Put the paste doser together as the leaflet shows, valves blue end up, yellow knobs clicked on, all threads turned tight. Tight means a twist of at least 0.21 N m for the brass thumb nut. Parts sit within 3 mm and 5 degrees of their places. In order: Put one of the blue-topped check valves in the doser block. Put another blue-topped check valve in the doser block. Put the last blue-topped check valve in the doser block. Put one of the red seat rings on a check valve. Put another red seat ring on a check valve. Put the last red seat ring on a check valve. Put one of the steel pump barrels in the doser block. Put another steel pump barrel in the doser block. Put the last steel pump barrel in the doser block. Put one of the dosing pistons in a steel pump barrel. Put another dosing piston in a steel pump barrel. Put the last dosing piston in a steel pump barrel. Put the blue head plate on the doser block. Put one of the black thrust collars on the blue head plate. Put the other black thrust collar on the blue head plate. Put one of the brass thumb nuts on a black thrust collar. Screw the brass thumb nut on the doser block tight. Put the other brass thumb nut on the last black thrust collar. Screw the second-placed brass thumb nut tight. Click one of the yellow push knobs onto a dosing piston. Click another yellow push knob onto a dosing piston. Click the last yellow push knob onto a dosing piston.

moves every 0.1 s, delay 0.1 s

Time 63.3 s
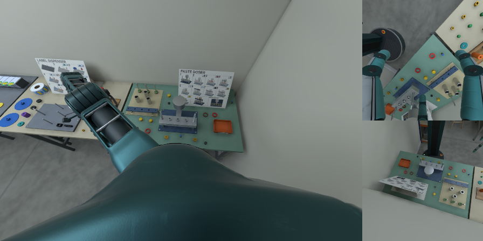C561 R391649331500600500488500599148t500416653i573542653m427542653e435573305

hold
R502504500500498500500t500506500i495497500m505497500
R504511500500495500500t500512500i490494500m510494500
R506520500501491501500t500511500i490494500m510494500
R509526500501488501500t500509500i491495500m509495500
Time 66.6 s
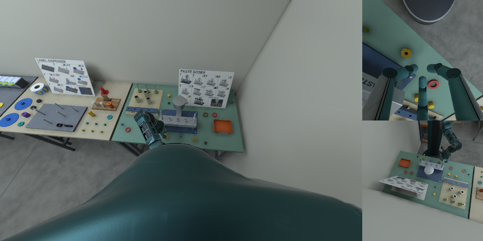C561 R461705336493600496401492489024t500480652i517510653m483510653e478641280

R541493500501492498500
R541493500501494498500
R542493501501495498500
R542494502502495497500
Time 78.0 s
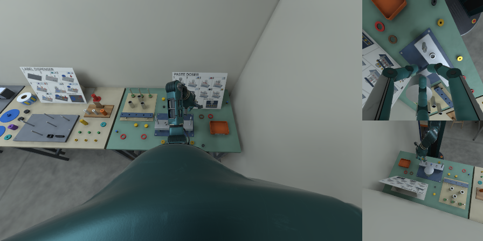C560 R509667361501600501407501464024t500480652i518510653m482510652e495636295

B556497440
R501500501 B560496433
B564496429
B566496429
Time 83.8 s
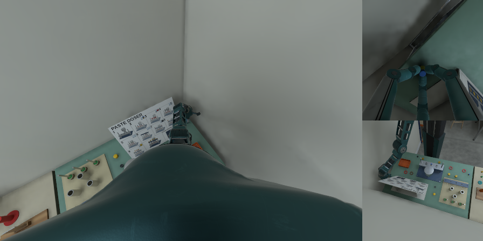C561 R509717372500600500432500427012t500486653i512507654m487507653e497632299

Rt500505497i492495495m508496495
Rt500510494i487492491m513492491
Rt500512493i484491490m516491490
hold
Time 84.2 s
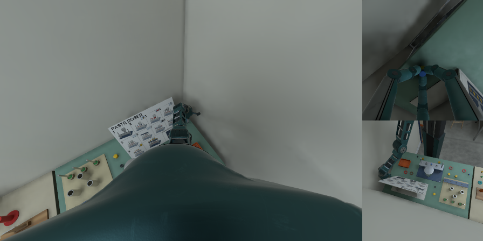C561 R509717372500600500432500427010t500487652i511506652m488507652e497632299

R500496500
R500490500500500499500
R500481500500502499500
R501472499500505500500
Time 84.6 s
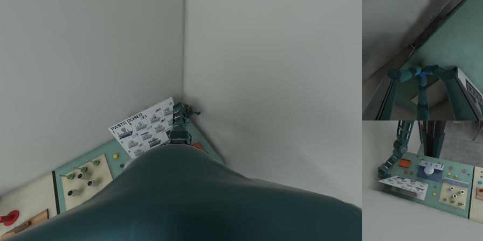C561 R509715372501600500432501427009t500487652i511506652m488507652e497633298

R502463498500507500500
R503455497500507500500
R504451494
R506451489499502500500
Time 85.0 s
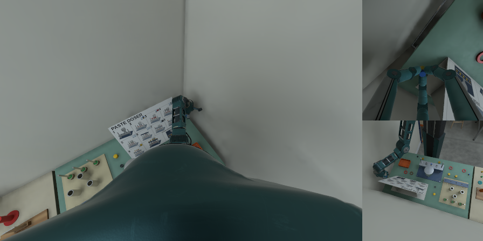C561 R510696371501600501425501434009t500487652i511506652m488507652e497636293

R507455482499500500500
R508460475499496500500
R509469466499492500500
R509481458499490500500
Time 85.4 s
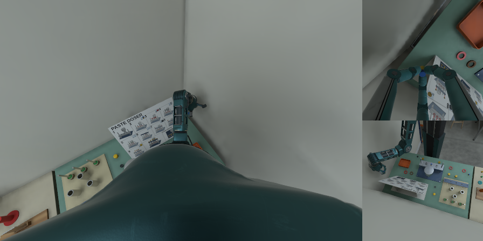C561 R513679364501600501426501432009t500487652i511506652m488507652e498640287

R510499457499491500500
R509520463499493500500
R507530475499499500500
R503527489499505500500
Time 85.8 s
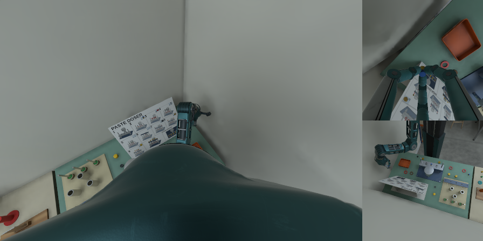C561 R517680345501600501436501423009t500487652i511506652m488507652e499646272

R501518497499506500500
hold
hold
hold
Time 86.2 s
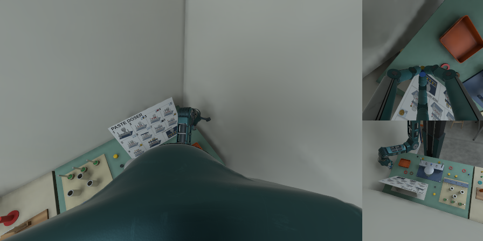C561 R518686343501600500431500428009t500487652i511506652m488507652e499647267

hold
B497500498
B490500492
R500500500501500500500 B479500483
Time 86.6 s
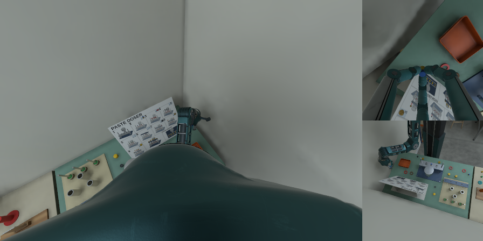C561 R518686343501600500431500427009t500487652i511506652m488507652e499647267

B468501474
R502498495 B458501466
B450502461
B444502455
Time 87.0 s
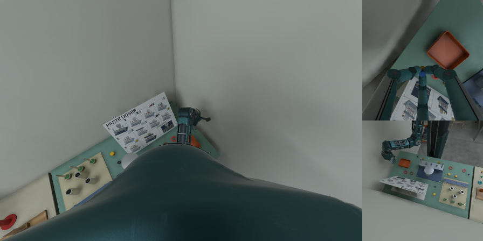C561 R518687343501600500431501427009t500487652i511506652m488507652e498647269

R500499499 B439503452
B436503450
B435503450
B435503451
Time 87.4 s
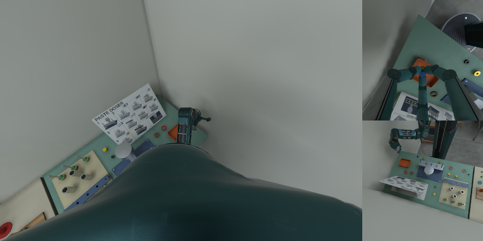C561 R518687343501600500431501427009t500487652i511506652m488507652e498647270

B438503453
B443503457
B450502462
B458502469
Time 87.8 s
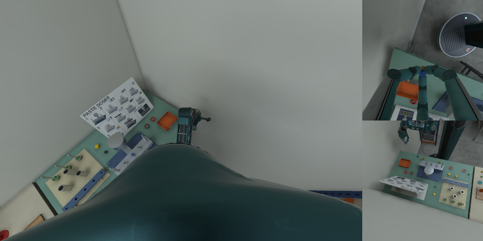C560 R518686344500600501431501427009t500487652i511506652m488507652e499648268

B468501476
B478501484
R498501503 B489501492
B497501501
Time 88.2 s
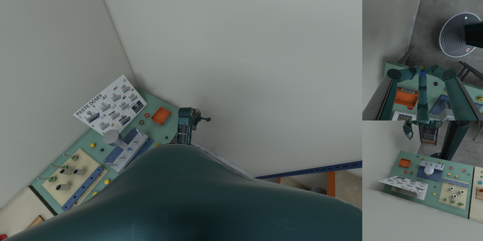C560 R518686344501600501431501427009t500487652i511506652m488507652e499648269

B499501511
Rm514490491 B498501521
B497501531
Rm514490491 B496500541
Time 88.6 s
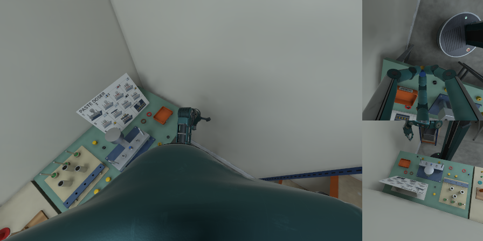C561 R518687343501600500431501427009t500487652i511506652m488507652e500647266

R499499498m514490491 B495500549
Rm514490491 B494500557
Rm514490491 B493500564
Rm514490491 B492500570
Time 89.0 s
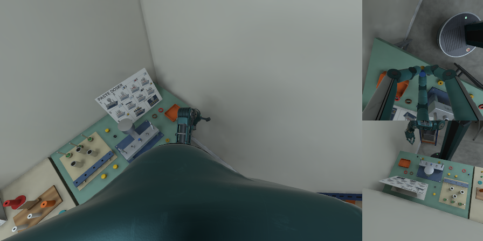C561 R517686343501600501431501427009t500487652i511506652m488507652e500648267

Rm514490491 B492500574
R499499499500499500500m514490491 B492500578
Rm514490491 B492500580
Rm514490491 B491500580
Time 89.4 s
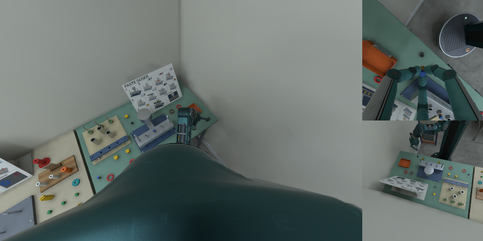C561 R517686343501600500432501427009t500487652i511506652m488507652e500648268

Rm514490491 B491500579
Rm514490491 B492500577
Rm514490491 B492500574
Rm514490491 B492500568
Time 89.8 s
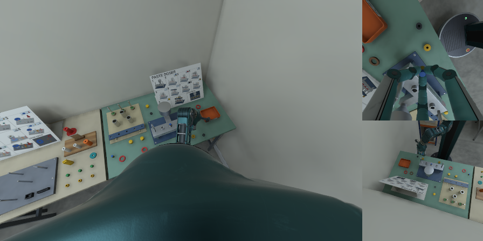C561 R517686343501600500432501427009t500487652i511506652m488507652e499648267

Rm514490491 B493500562
R501500500m514490491 B494500555
Rm514490491 B495500547
Rm514490491 B496500537
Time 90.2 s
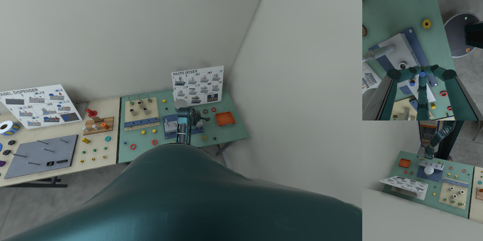C561 R517686343501600500432501427009t500487652i511506652m488507652e499648267

R501500500m514490491 B497500527
R501500500500501500500m514490491 B498500516
R501500500m514490491
Rm514490491
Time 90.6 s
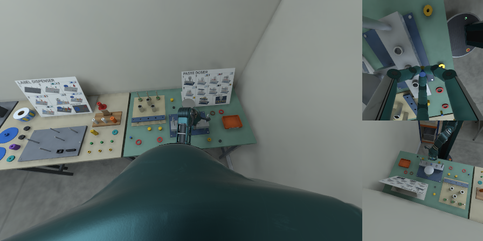C561 R518686343501600500431501427009t500487652i511506652m488507652e499648267

Rm514490491
Rm514490491
Rm514490491
Rm514490491
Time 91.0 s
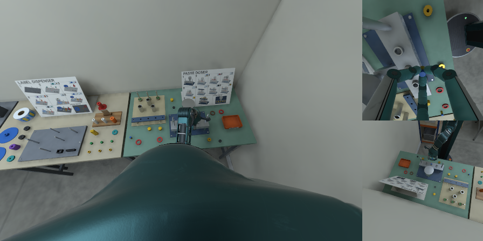C561 R518686343501600500431501427009t500487652i511506652m488507652e499647267

Rm514490491
Rm514490491
Rm514490491
Rm514490491
R501500501m514489491
R508500508500501501500m514489491
R515499516500502501500m514489491
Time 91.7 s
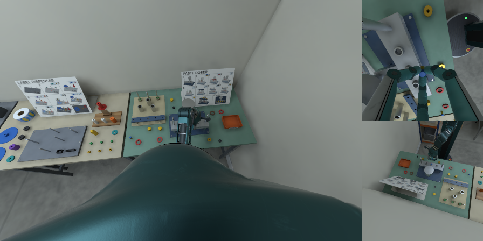C561 R518686344501600500431501428009t500487652i511506652m488507652e499647267

R521500523m514489491
R525502527500501500500m514489491
R521503522m514489491
R514504514m514489491
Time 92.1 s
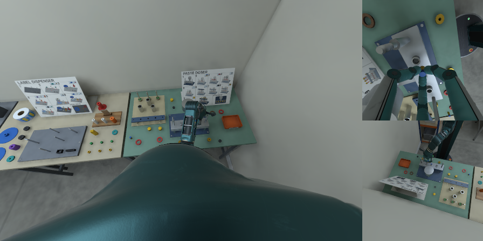C561 R528687354500600500429500429009t500487652i511506652m488507652e503644277

R507502506m514489491
Rm514489491
Rm514489491
Rm514489491
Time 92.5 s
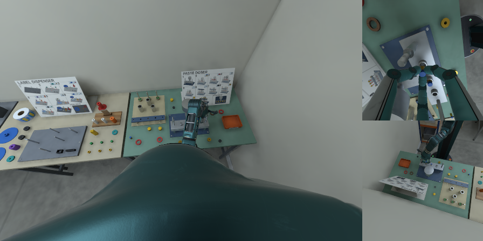C561 R531688357500600500430500429009t500487652i511506652m488507652e505643281

R500501500m514489491
Rm514489491
Rm514489491
Rm514489491
Rm514489491
Rm514489491
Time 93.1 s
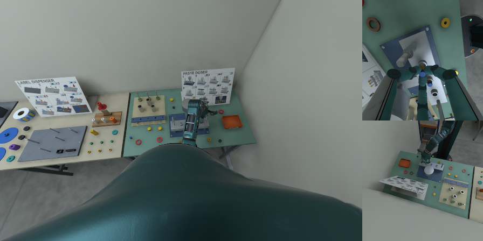C561 R530688356500600500430500429009t500487652i511506652m488507652e504643280

Rm514489491
R500502500m514489491
R500504499m514489491
R500507499m514489491
R500509500m514489491
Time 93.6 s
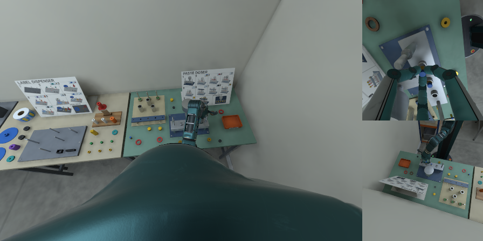C561 R530689356500600500430500429009t500487652i511506652m488507652e504643280

R500509500m514489491
R500507500m514489491
R500504500m514489491
Rm514489491
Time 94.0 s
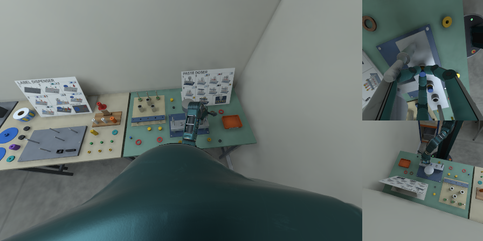C561 R530693356500600500430500429009t500487652i511506652m488507652e504643279

Rm514489491
Rm514489491
Rm514489491
Rm514489491
Rm514489491
Rm514489491
R500500500499500500500t500508496i489494493m510491493
R500500500499501500500t500503499i496498498m504497498
R499500500500502500500t500499500i501500500m499500500
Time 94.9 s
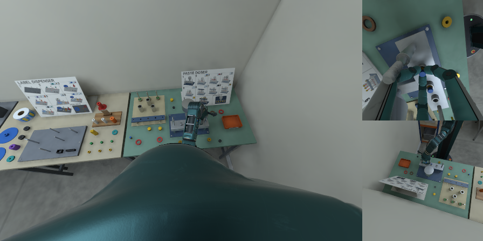C561 R531693356500600499429500429010t500487652i511506652m488507652e504643280

R499500500500503500500t500499500i501501500
R500499500t500498500i501501500m499501500
R500493500500501500500t500498500i502501500m498501500
R499485499t500495500i505503500m496502500
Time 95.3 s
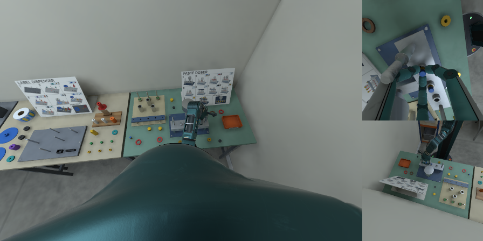C561 R530692356500600499427499431014t500484652i513507653m486508653e504643280

R496476495500498500500t500496500
R490473489500495500500
R477482479500493500500
R464495470500492500500
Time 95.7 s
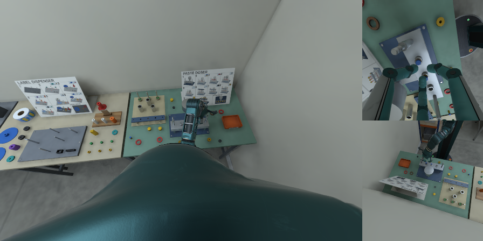C561 R527682353500600500430500428023t500480652i517510653m483510653e503644279

R457506469499491500500
R455513472499491500500
R454517475500491500500
R453518478500491501500
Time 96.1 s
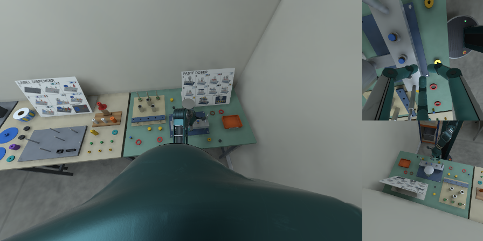C561 R508686340501600500441501420024t500480652i518510653m483510653e498648265

R451517482499491501500
R450516485499491500500
R449516487500490501500
R449516488500490501500
